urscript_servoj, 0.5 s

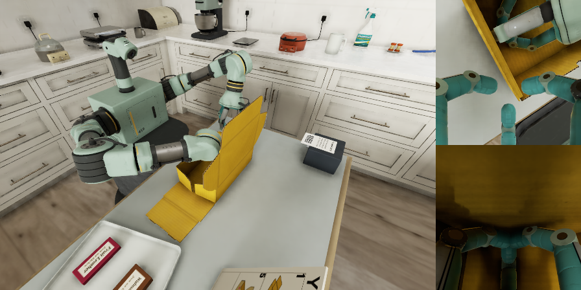R joints 110 26 -106 84 -58 57 61, 564 25 22, 5 70 -72, -84 42 35, 0, tips 0 -5 132, 5 5 132, -6 4 132. L joints 117 27 -90 85 -92 106 -60, 505 65 106, 2 -31 -95, 4 -95 31, 32, tips 0 25 133, 21 -10 133, -20 -11 132. Torso joints 76. Base. Camera 812 -484 555, -41 64 -64, 84 53 -1
servoj([1.9204, 0.4484, -1.8547, 1.4613, -1.0105, 0.9968, 1.0688]) # right
rq_move(255) # right
set_thumb([0.000, -0.005, 0.132]) # right
set_index([0.005, 0.005, 0.132]) # right
set_middle([-0.006, 0.004, 0.132]) # right
servoj([2.0447, 0.4767, -1.5726, 1.4854, -1.6105, 1.8486, -1.0423]) # left
rq_move(198) # left
set_thumb([0.000, 0.025, 0.133]) # left
set_index([0.021, -0.010, 0.133]) # left
set_middle([-0.020, -0.011, 0.132]) # left
set_torso([0.076])
set_base([0.000, 0.000, 0.0000])

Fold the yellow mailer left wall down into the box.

servoj([1.9095, 0.3809, -1.8512, 1.4288, -1.0137, 0.9638, 1.1103]) # right
rq_move(225) # right
set_thumb([0.000, 0.012, 0.118]) # right
set_index([-0.016, -0.009, 0.109]) # right
set_middle([0.017, -0.010, 0.109]) # right
servoj([2.0026, 0.6384, -1.5142, 1.5047, -1.5635, 1.8087, -0.7578]) # left
rq_move(179) # left
set_thumb([0.000, 0.029, 0.133]) # left
set_index([0.025, -0.014, 0.133]) # left
set_middle([-0.026, -0.015, 0.133]) # left
set_base([0.000, 0.000, -0.0002])
